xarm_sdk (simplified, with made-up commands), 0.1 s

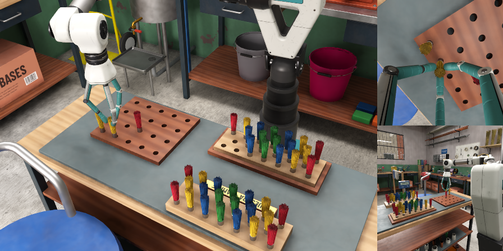R 620 -342 941, 0 0 -100, -43 90 0, 17, tips 0 -15 199, 12 7 200, -13 8 199. Base. Camera 1303 336 1659, -66 -40 -63, -47 88 -6
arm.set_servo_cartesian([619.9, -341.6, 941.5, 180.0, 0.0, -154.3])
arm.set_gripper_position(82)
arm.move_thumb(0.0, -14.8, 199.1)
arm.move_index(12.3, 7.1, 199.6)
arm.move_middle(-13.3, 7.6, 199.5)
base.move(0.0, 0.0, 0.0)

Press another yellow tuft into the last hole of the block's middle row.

arm.set_servo_cartesian([619.9, -341.2, 956.9, 180.0, 0.1, -154.3])
arm.set_gripper_position(31)
arm.move_thumb(0.0, 6.2, 191.1)
arm.move_index(-14.7, -7.9, 186.6)
arm.move_middle(13.7, -7.4, 186.5)
